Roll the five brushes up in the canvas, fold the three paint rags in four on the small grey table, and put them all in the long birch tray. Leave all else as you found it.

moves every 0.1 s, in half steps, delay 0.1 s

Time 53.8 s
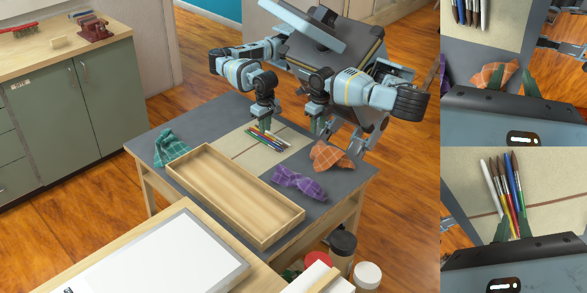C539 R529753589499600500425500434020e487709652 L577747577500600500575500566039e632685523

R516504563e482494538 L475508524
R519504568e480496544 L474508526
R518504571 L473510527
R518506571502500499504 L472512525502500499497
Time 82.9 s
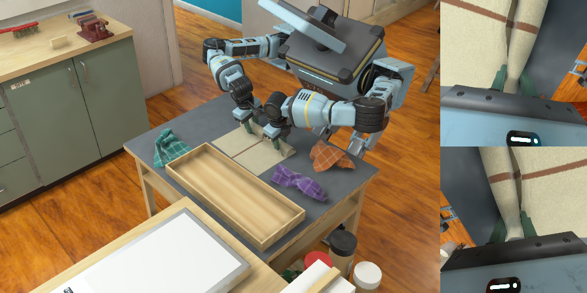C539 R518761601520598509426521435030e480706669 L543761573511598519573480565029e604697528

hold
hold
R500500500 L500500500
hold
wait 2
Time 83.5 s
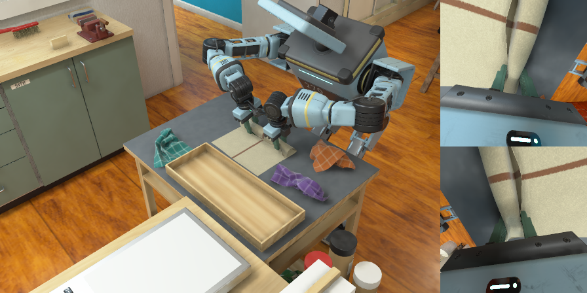C539 R518761601520598509426520435030e480706669 L543761573511598519573480565029e604697528

hold
R500500500505500496500 L500500500505500496500
R500500500507500491497 L500500500508500492500
R499498498510500487496 L497500499510500487500
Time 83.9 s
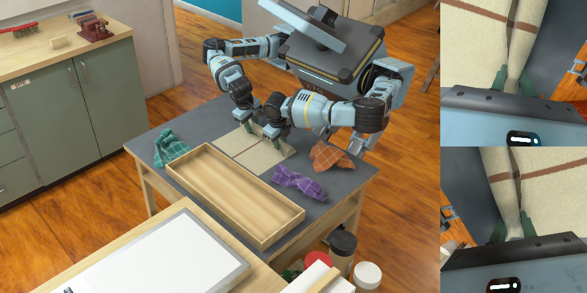C539 R518761601522597511427523436030e480706668 L543761573513597521573477564028e604698528

R497498499513500484500 L497498499513500484497
R497498499514500483500 L498498501516500482496
R498496501516500482500 L498496501516500482500
R498496501515500480500 L497496499516500482500
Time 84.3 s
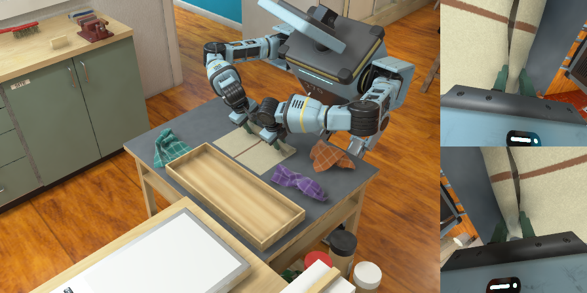C539 R518760601535591521431540440026e481710664 L543760572526591532569460560024e600702529

R499496498515500480500 L497496499516500482500
R499498498516500482500 L497498499515500480500
R497498499516500482500 L499498498515500480500
R497498499516500482500e510510474 L499498498515500480500
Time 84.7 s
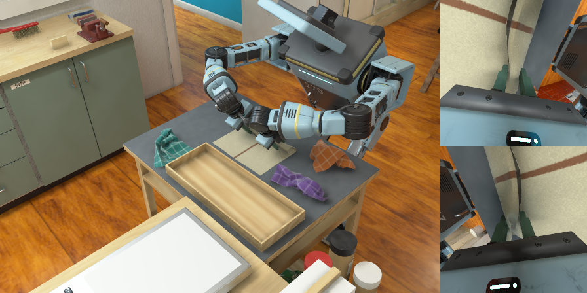C539 R518759600546583531437555445026e483713661 L542759572536584541563445555024e597705531

R497498497515500480500 L497498499516500482500
R497498497515500480500 L497496499518500481500
R497498497517500479500 L497496497517500479500
R498498496516500482500 L497498497514500481500
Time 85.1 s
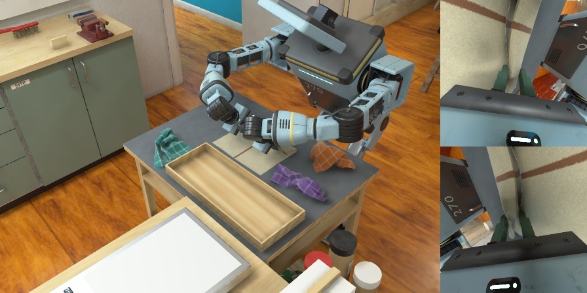C539 R517758600557571540447570452026e485716656 L542759572547571552554430547024e592710533

R499498498513500485500 L497498497513502484500
R497498499512500488500e512504482 L497498499511502486500
R497498499509500490500 L497498499509500490500
L500498500
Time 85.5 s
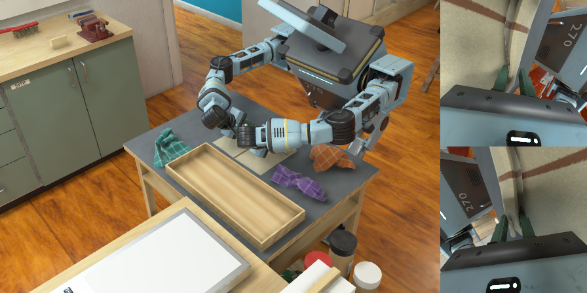C539 R516758599565559547455580461026e488719650 L541758571556559558545420539024e586716538

hold
L500498500500500500500
hold
hold
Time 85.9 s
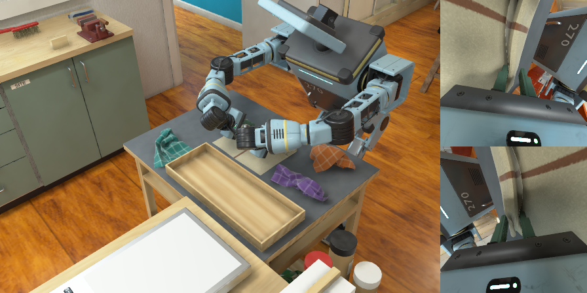C539 R516758600565559548456581461026e489719650 L541758571556559558544419539024e586716538

hold
hold
R497498497499500503500 L497498499499500503503
R496496495496500506500 L494496496495500504500
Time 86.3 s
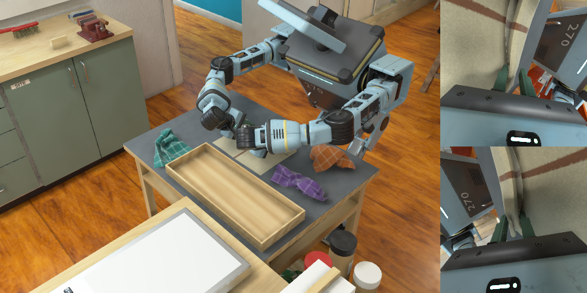C539 R516758599565560547455580461026e489719650 L541758571556559558545420539027e586716538

R492492492494500507500 L492494492492500508500
R490492491493500509503 L490492491491500510500
R489492490491500510500e499476503 L489490490492500512500
R489490490490500511500 L489490490490500513500e501474497
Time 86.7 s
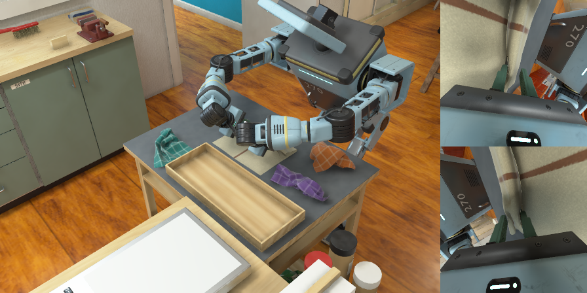C539 R514756598561565545451576457029e489717650 L539756570552565555549424543027e586713538

R487486490489500514500 L488488488488500512500
R485484491487500515500 L486482489487500515503
R484482487485500515500 L486482489487500516500
R484480487486500517500 L484482487486500517500
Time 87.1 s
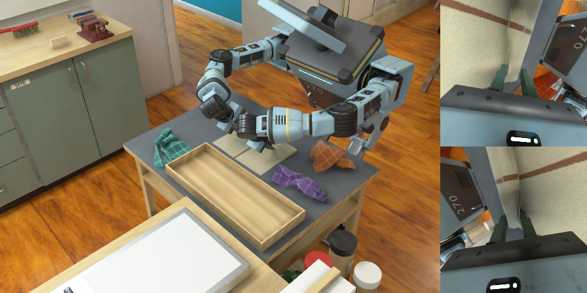C539 R511753595555575538444566451029e488711651 L536753567545575548557434549030e588708537

R485482485486500517500 L483484486486500517500
R483488486486500517500 L483488486486500517500
R480496485486500519500 L482496484486500517500
R478502484486500519500 L480502480483500516500
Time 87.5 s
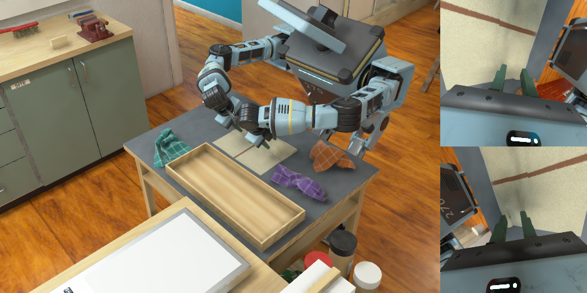C539 R508750592544585529436553444029e487706653 L533750564535585540564447556030e589702536

R475506483486500519500 L478506479483500516500
R472508482487500521500 L477506477481500517500
R472508482487498521500e502482504 L476508475481502517500
R472508482485498522500 L476506475481502517500
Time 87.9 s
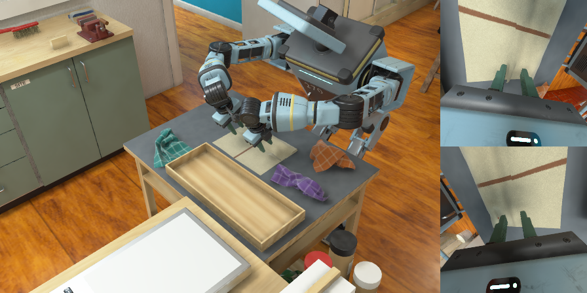C539 R502751588529594519429535439029e487703654 L527752558523594526570466562030e591699536

R470506480485498522500 L475506474482500519500
R470508480487500521500 L475508474482500519500
R472506482487500521500 L476508475483502516500
R473506483486500519500 L479506476485502515500
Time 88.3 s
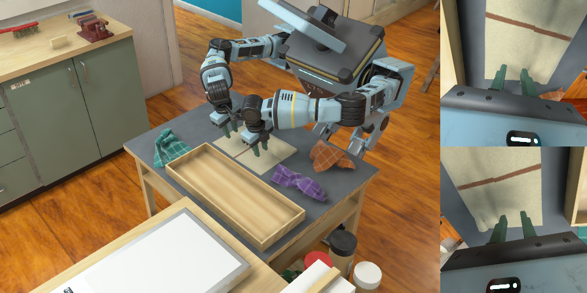C539 R496753584516598511426519436029e487701655 L523753553512598514574482565030e592697536

R476504484487500516500 L480504480486500513500
R479504487491498515500 L483504481488500512500
R482504488492498512500 L485504485490500511500
R485504491493500509500 L490502487491500508500e503488501
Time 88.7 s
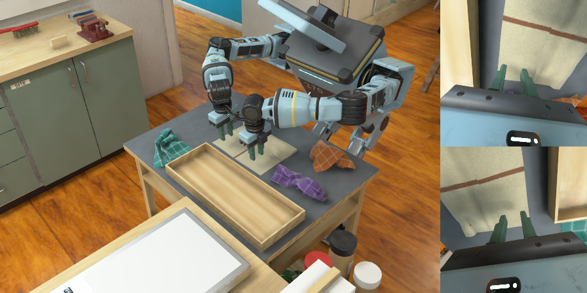C539 R491753581504600502425504434029e486700657 L519754549503600504575495566030e593696536

R493502494 L495500493
R497500499499500503500 L497500499
hold
hold
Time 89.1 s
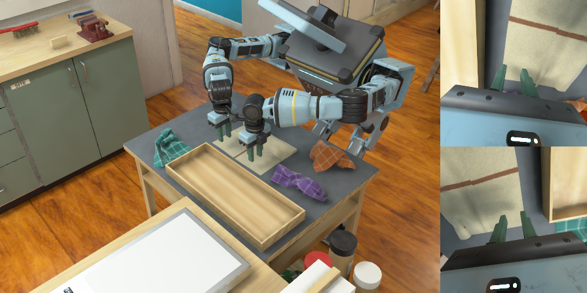C539 R490754580500600500425500434029e486700657 L518754548500600500575500566030e593694536

R500508500 L500508500
R497516499e501500497 L499516498
R497524497 L497524499
R496524495 L497526497
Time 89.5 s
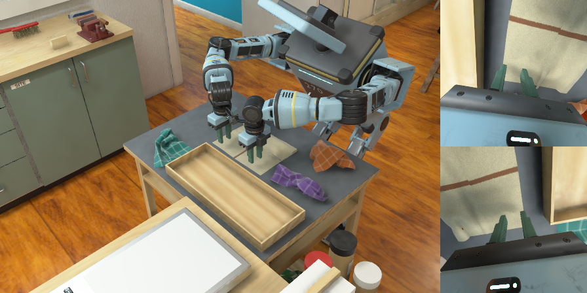C539 R489757579500600500425500434029e486700657 L518757547500600500575499566030e593696536

R497526497 L497524499
R499524498 L499522498
R499518498 L499518498
R499510498 L499512498
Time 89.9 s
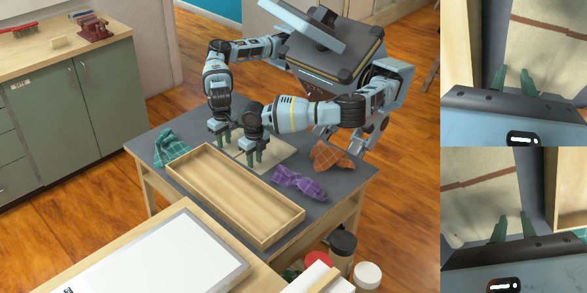C539 R489761579500600500425500434029e486703656 L517762547500600500575499566030e592698535

R500508500 L500508500
R500506500 L501506502
R500506500 L500504500
L500504500500500500500
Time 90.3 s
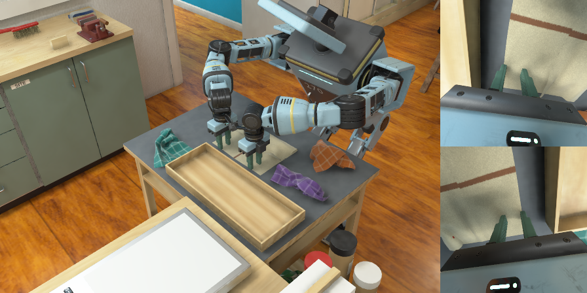C539 R489762579500600500425500434029e486704656 L517763547500600500575500566030e592699535

hold
hold
R500506500502500499497 L500504500500500500497
hold
R501506502500500500497 L499504498500500500497
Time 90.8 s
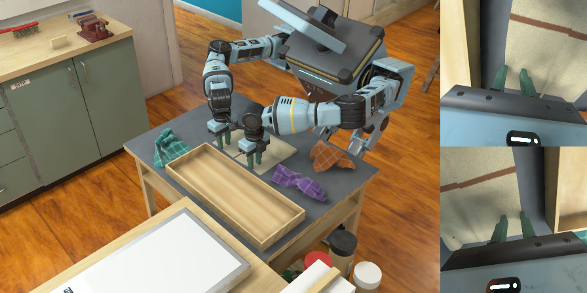C539 R489762579500600500425500434026e486704656 L517763547500600500575500566027e592699535

hold
R500506500502500499497 L499504498500500500497
R500506500
R500506500500500500497 L500504500500500500497
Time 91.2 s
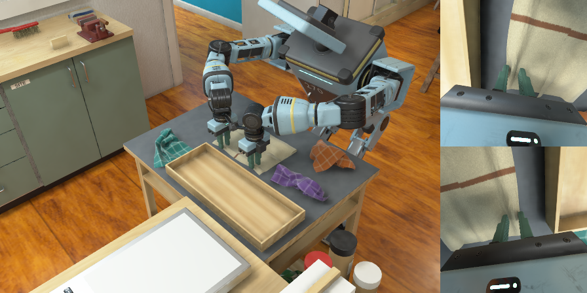C539 R489762579500600500425500434021e486704656 L517763547500600500575500566021e592699535

hold
R500506500501500497497 L499504498500500500497
hold
R500506500500500500497 L499504498500500500497
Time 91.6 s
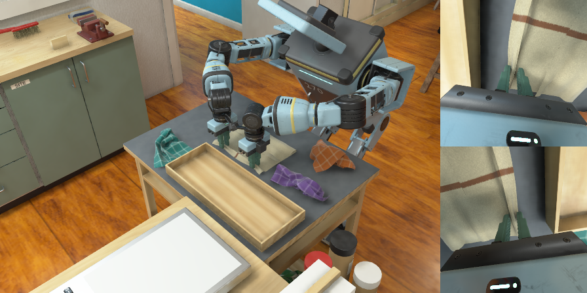C539 R489762579500600500425500434015e486704656 L517763547500600500575500566015e592699535

hold
R500506500500500500497 L500504500499500498497
hold
R498506501502500499497 L499504498500500500497
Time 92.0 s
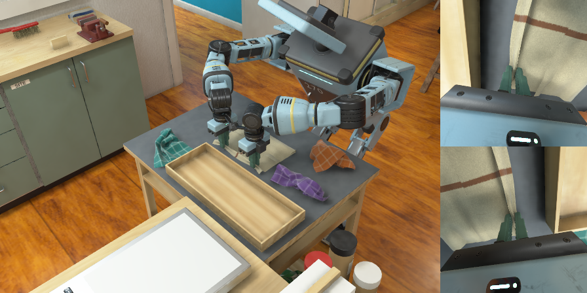C539 R489762579500600500425500434009e486704656 L517763547500600500575500566009e592699535

hold
hold
hold
R502498504 L502498499
R504490505 L503490503
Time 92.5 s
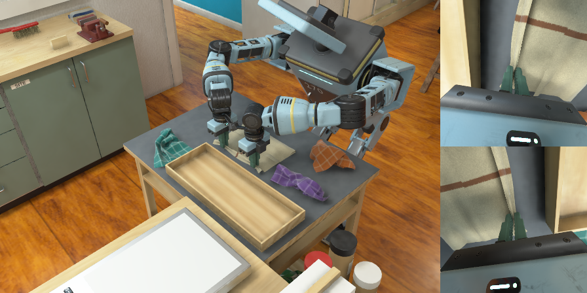C539 R489762579500600500425500434006e486704656 L517763547500600500575500566006e592699535

R507480506 L506480504
R509474507 L507472506
R509472507 L509470507
R508472509 L510472509
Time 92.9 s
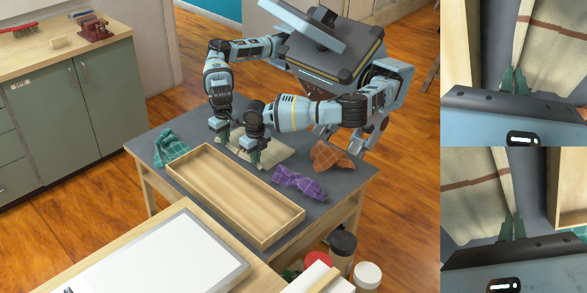C539 R490759580500600500425500434006e486702657 L518759548500600500575500566006e593697535

R511472510e500476511 L510474509
R511472510 L510474509
R513474510 L513472510
R514476511 L516474511
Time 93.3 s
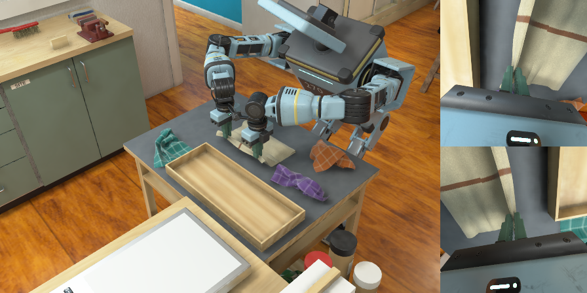C539 R492752582500600500425500434006e486697659 L520753550500600500575500566006e595693534

R514474511 L514474511
R515472513 L515474513
R515474513 L515474513
R515476513 L516476511
